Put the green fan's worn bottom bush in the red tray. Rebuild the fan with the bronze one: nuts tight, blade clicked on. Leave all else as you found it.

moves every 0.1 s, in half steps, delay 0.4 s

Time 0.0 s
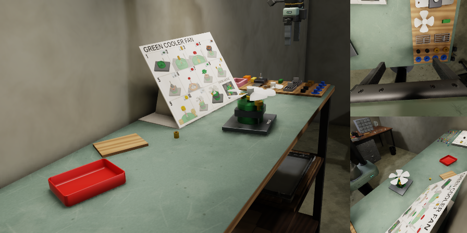C519 R612548584500600500555500583110e662459515

hold
B500503500
B500511500
B500521500
B500532500
B500541500
B500549501
B500556501
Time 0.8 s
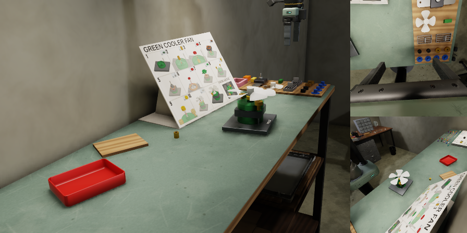C519 R611548581500600500555500583110e661459513

B500561500
B500564500
B500565500
B501565500
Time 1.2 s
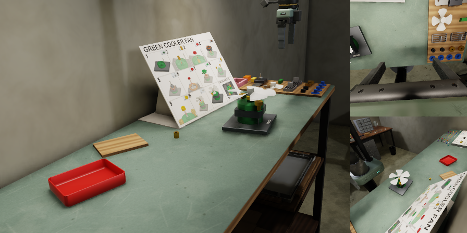C519 R600548565500600500555500583110e652459499

B501563501
B500560501
B500555500
B500548500
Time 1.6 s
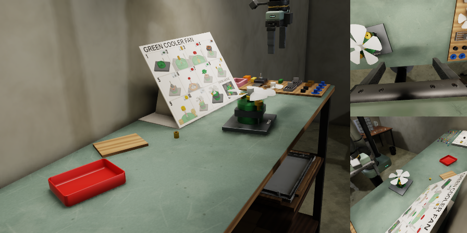C519 R584548541500600500555500583110e636459475

B500540500
B500531500
B500520500
B500510500
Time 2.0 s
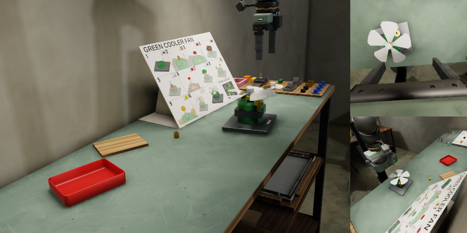C519 R569548519500600500555500583110e621459453

hold
hold
hold
hold
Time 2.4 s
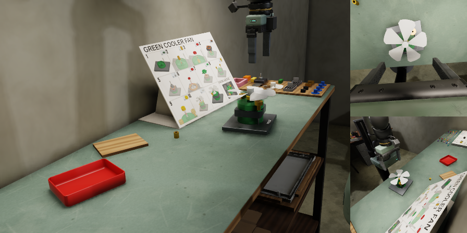C519 R563548509500600500555500583110e613459441

R497500500500498500460
R486506505500492500460
R476512509500484500460
R472514511500480500460
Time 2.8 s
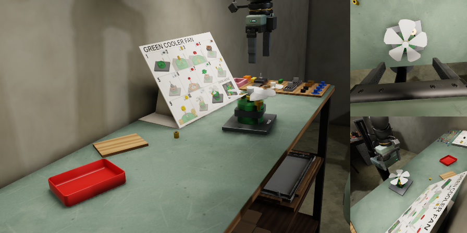C519 R563548509500600500555500583110e613459441

R474512511500482500467
R484508505500488500500
R493502502
hold
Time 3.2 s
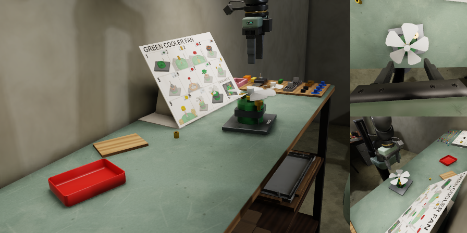C519 R559550511500600500548500588053e612460443

hold
hold
hold
R500514500
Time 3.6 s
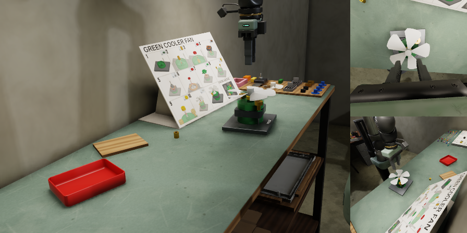C519 R556551512500600500541500591036e609461446

R500532500500502500500
R501552498
R502564497500502500500
R501566498
R501564498500502500500
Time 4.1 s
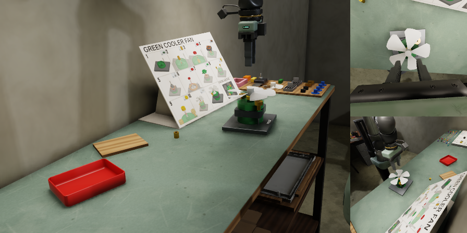C519 R556553512500600500542500591036e609461446

R501548498
R500530500
R500514500
hold
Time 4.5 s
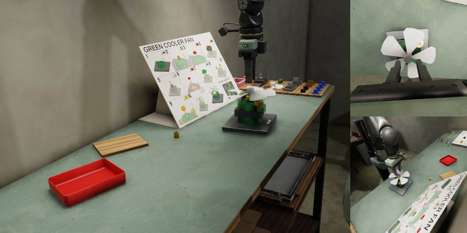C519 R556567511500600500543500590036e607463451

R500500500
hold
hold
hold
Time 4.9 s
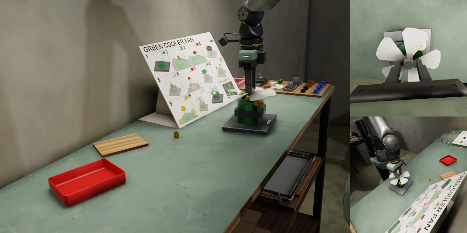C519 R556573511500600500543500590036e605464454

R500500500500500500464
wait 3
R500498500
R500496500
R500492500
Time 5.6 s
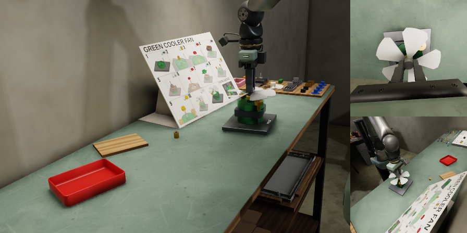C519 R556573511500600500543500590020e605464454

R500490500
R500486500
R500484500
R500486500
R500482500
R500484500
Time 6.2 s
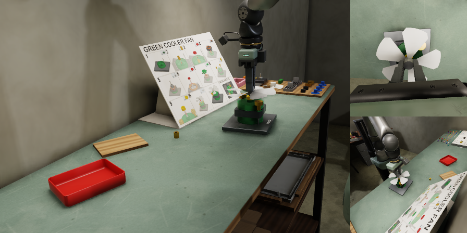C519 R556571511500600500543500590020e605464453

hold
hold
hold
R496490495
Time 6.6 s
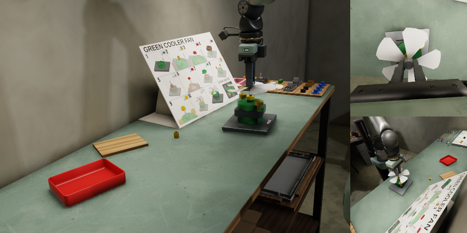C519 R556568511500600500543500590020e606463452

R488480489
R469480474
R451490458
R435506444
R426518435
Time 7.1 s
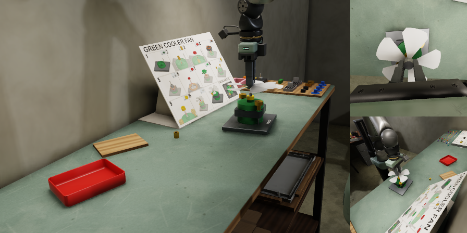C519 R556567511500600500543500590020e606463451

R423526432
R423532432
R424536435
R424538435
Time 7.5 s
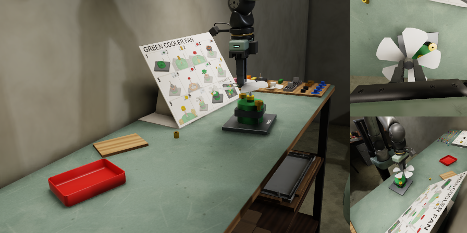C519 R546565502500600500543500590020e604462448

R424538435
R426540435
R428544436
R428546439
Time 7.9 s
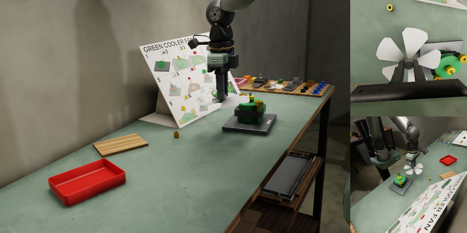C519 R529571488501600500543500590020e595465449

R428550439
R432550441
R441550448
R454546458e453534500
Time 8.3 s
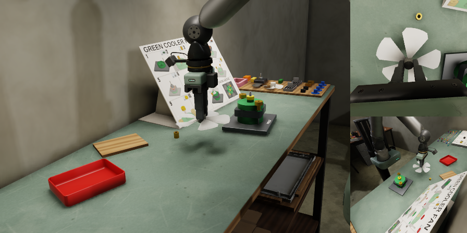C519 R513581473501600500543500590020e583470450

R471538476
R489528492
R498516499
hold
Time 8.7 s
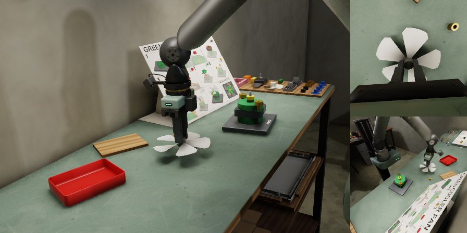C519 R498592460501600500543500590020e569479449

hold
R500500500500500500516
hold
hold
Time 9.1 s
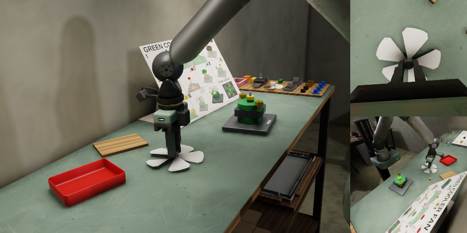C519 R494598457500600500543500590020e564483449

R500500500
R500492500
R500476500
R508460506
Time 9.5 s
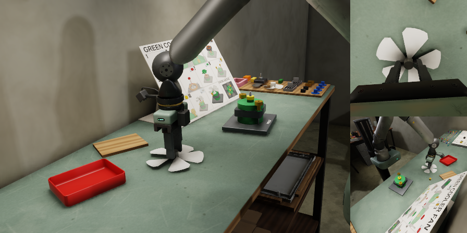C519 R494598457500600500543500590036e564483449

R523452520
R541448536
R557452550
R567456558
R570462560
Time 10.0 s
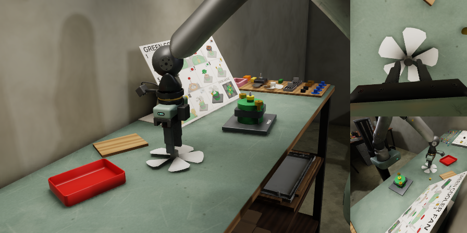C519 R495593457500600500543500590036e567480449

R573466562
R574470565
R574474565
R574476565
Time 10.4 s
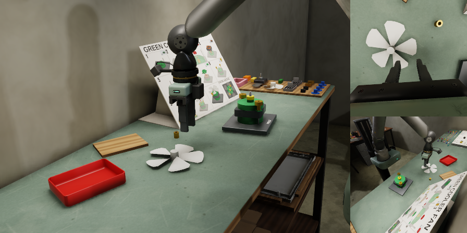C519 R506583468500600500543500590036e579472450

R575478564
R576480565
R575482566
R575486566
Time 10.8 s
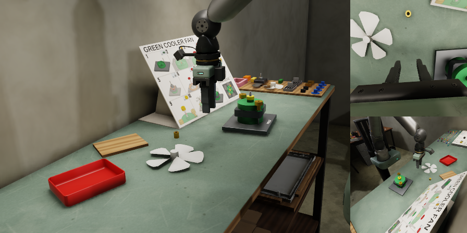C519 R522576482500600500543500590036e591467450

R573490562
R567492558
R554498548
R538506533
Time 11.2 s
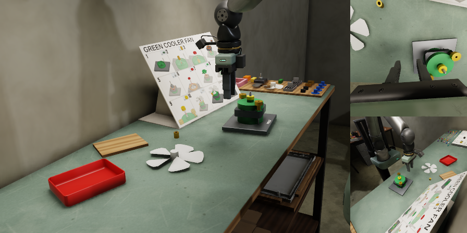C519 R539571496500600500543500590036e600464450

R521510518
hold
hold
hold
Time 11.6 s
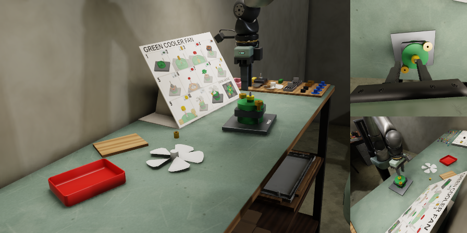C519 R554570509500600500543500590036e605463452

R500518500
R499536502500502500500
R499540502
R500532500
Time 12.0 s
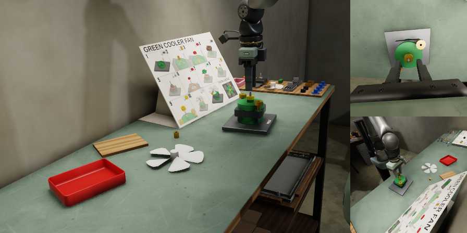C519 R556571511500600500543500590036e605463453

R501518498
hold
R500500500
hold
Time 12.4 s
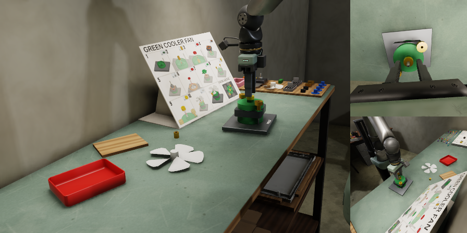C519 R556577511500600500544500590036e604465456

hold
hold
R500500500500500500464
hold
hold
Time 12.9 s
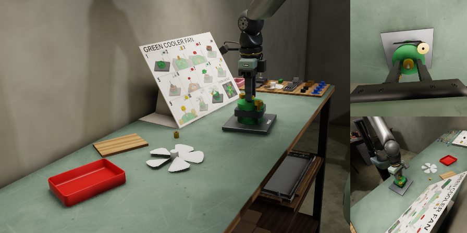C519 R556579511500600500544500590036e603465457

hold
R500492500
R500480500
R500466500
R500454500500502500500
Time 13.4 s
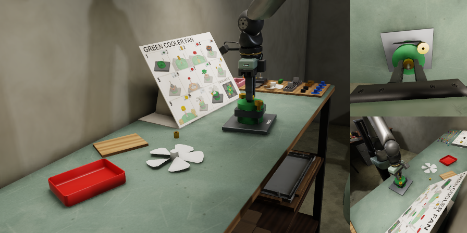C519 R556579511500600500544500590022e603465457

R508456499500512500500
R523474500500524500500
R542500501500532500500
R562522501500536500500
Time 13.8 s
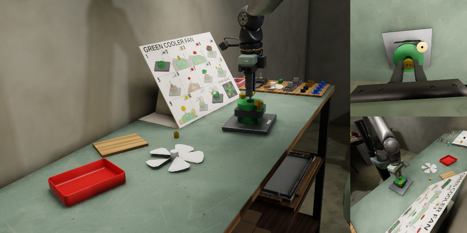C519 R556575511500600500544500590022e604464455

R574542498500536500500
R578558499500534500500
R576570499500532500500
R570576500500532500500
